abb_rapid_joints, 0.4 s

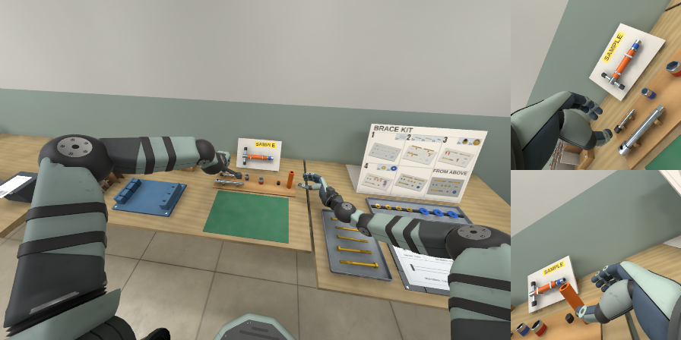R joints 91 38 42 86 -36 18 0, 647 -115 84, 36 91 -22, 93 -37 -1, 46, tips 12 10 105, 17 68 105, 4 69 105, -10 69 102. L joints 119 31 50 96 48 27 -30, 632 214 124, 23 16 -96, -97 -2 -24, 28, tips 13 -21 104, 20 -62 105, 5 -61 105, -9 -34 54. Torso joints 673. Base. Camera 137 12 611, 71 11 -69, 15 -99 0
T_ROB_R: MoveAbsJ [91.4,38.3,41.5,86.3,-35.6,17.7,-0.4], vmax, fine, tool0;
T_ROB_R: g_MoveTo 45.9;
T_ROB_R: Set_thumb [12.5,10.1,104.5];
T_ROB_R: Set_index [17.3,68.4,105.5];
T_ROB_R: Set_middle [3.6,68.7,105.3];
T_ROB_R: Set_ring [-10.3,69.1,102.2];
T_ROB_L: MoveAbsJ [119.2,31.3,50.1,96.5,47.6,27.3,-30.1], vmax, fine, tool0;
T_ROB_L: g_MoveTo 28.1;
T_ROB_L: Set_thumb [13.0,-20.7,103.9];
T_ROB_L: Set_index [19.7,-61.8,105.4];
T_ROB_L: Set_middle [5.0,-61.0,104.7];
T_ROB_L: Set_ring [-8.5,-33.9,54.5];
Set_torso [673.4];
Set_base [0.0,0.0,0.0];

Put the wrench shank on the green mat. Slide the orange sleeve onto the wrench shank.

T_ROB_R: MoveAbsJ [88.5,35.9,41.9,83.1,-36.8,18.0,-0.1], vmax, fine, tool0;
T_ROB_R: Set_thumb [12.7,9.9,105.0];
T_ROB_R: Set_index [17.3,68.6,105.5];
T_ROB_R: Set_middle [3.5,68.3,105.3];
T_ROB_R: Set_ring [-10.3,68.9,102.2];
T_ROB_L: MoveAbsJ [114.2,29.6,47.4,94.8,43.2,31.2,-30.7], vmax, fine, tool0;
T_ROB_L: g_MoveTo 30.4;
T_ROB_L: Set_thumb [12.4,-17.9,104.5];
T_ROB_L: Set_index [19.7,-60.8,105.4];
T_ROB_L: Set_middle [5.0,-61.5,105.0];
T_ROB_L: Set_ring [-8.6,-33.9,54.7];
Set_base [0.2,0.1,0.0];
